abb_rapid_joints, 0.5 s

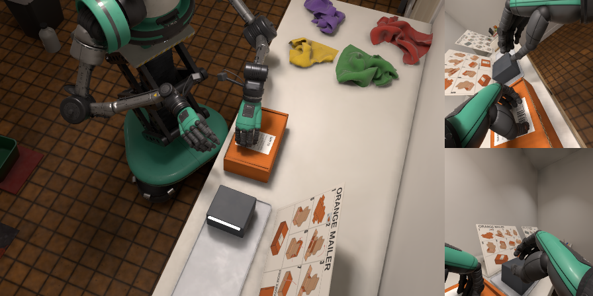R joints 15 39 -31 132 -40 -60 103, 544 -161 969, 84 24 -49, 53 -54 65, 15, tips 15 31 124, 21 62 125, 4 62 125, -12 63 121, -28 65 109. L joints 60 13 -46 90 47 -82 -4, 545 -42 891, 0 6 -100, -57 82 5, 40, tips 15 -19 125, 21 -74 125, 4 -74 125, -13 -76 122, -28 -77 109. Torso joints 215. Base. Camera 1106 -621 2073, -40 35 -84, 65 76 0
T_ROB_R: MoveAbsJ [15.3,38.8,-31.4,131.6,-39.5,-60.0,102.6], vmax, fine, tool0;
T_ROB_R: g_MoveTo 15.3;
T_ROB_R: Set_thumb [14.9,31.4,124.3];
T_ROB_R: Set_index [20.7,61.7,125.4];
T_ROB_R: Set_middle [3.9,61.9,125.2];
T_ROB_R: Set_ring [-12.5,62.9,121.1];
T_ROB_R: Set_little [-27.6,64.6,109.2];
T_ROB_L: MoveAbsJ [60.2,12.6,-46.1,90.0,47.5,-82.2,-4.4], vmax, fine, tool0;
T_ROB_L: g_MoveTo 40.2;
T_ROB_L: Set_thumb [14.8,-19.1,124.9];
T_ROB_L: Set_index [20.8,-74.1,125.0];
T_ROB_L: Set_middle [3.9,-74.4,125.2];
T_ROB_L: Set_ring [-12.7,-75.8,122.1];
T_ROB_L: Set_little [-27.6,-77.0,109.0];
Set_torso [214.8];
Set_base [0.0,0.0,0.0];

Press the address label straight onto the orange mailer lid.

T_ROB_R: MoveAbsJ [15.4,38.8,-31.4,131.2,-39.4,-59.8,102.8], vmax, fine, tool0;
T_ROB_R: Set_thumb [15.1,31.4,124.3];
T_ROB_R: Set_little [-27.6,64.2,109.2];
T_ROB_L: MoveAbsJ [56.6,15.7,-45.5,94.1,47.3,-76.3,-4.6], vmax, fine, tool0;
T_ROB_L: g_MoveTo 40.4;
T_ROB_L: Set_thumb [14.6,-19.1,124.3];
T_ROB_L: Set_index [20.8,-75.3,125.9];
T_ROB_L: Set_middle [3.9,-74.6,125.8];
T_ROB_L: Set_ring [-12.7,-75.7,122.0];
T_ROB_L: Set_little [-27.6,-76.8,109.0];
